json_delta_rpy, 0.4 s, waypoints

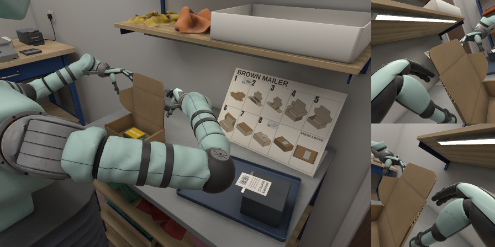R 550 -77 987, 5 66 -75, 68 53 51, 74, tips 13 -4 105, 17 82 105, 3 83 105. L 564 186 987, -2 -66 -75, -62 60 -51, 74, tips 13 4 104, 18 -83 105, 3 -82 105. Base. Camera -60 -647 1415, 66 53 -52, 62 -78 -1

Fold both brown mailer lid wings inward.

{"right": {"position": {"x": -2.9, "y": 25.6, "z": -18.6}, "rotation": {"roll": 2.9, "pitch": 8.2, "yaw": -4.4}, "grip": 0.75, "thumb": {"thumb_x": 0.1, "thumb_y": 6.2, "thumb_z": 0.1}, "index": {"index_x": -0.1, "index_y": -7.5, "index_z": 0.1}, "middle": {"middle_x": 0.0, "middle_y": -6.5, "middle_z": 0.5}}, "left": {"position": {"x": -5.5, "y": -25.8, "z": -18.0}, "rotation": {"roll": -2.2, "pitch": 8.8, "yaw": 4.9}, "grip": 0.77, "thumb": {"thumb_x": -0.1, "thumb_y": -6.0, "thumb_z": 0.0}, "index": {"index_x": -0.1, "index_y": 4.3, "index_z": 0.0}, "middle": {"middle_x": 0.0, "middle_y": 3.7, "middle_z": 0.0}}, "base": {"forward": -0.1, "left": -0.1, "turn_left": 0.0}}
